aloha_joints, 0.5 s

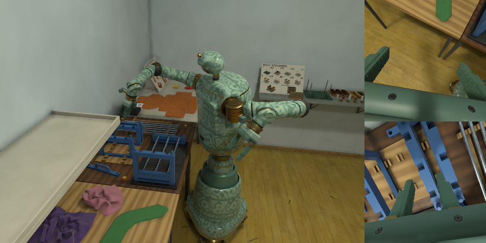R joints 116 34 -108 90 -125 100 64, 590 -227 230, 24 -19 -95, -64 -77 -1, 36. L joints 87 147 -63 130 140 -70 -9, 243 526 342, 63 0 -78, -18 -97 -15, 110. Torso joints 289. Base. Camera 815 1396 1004, -31 -83 -46, -94 34 2
[1.510, 2.559, -1.107, 2.263, 2.435, -1.222, -0.161, 1.00, 2.030, 0.601, -1.881, 1.563, -2.174, 1.744, 1.109, 0.33, 0.289, 0.000, 0.000, 0.000]

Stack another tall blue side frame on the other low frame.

[1.510, 2.559, -1.107, 2.263, 2.434, -1.222, -0.161, 1.00, 1.946, 0.767, -1.906, 1.683, -2.220, 1.571, 0.991, 0.33, 0.289, 0.000, 0.000, 0.000]
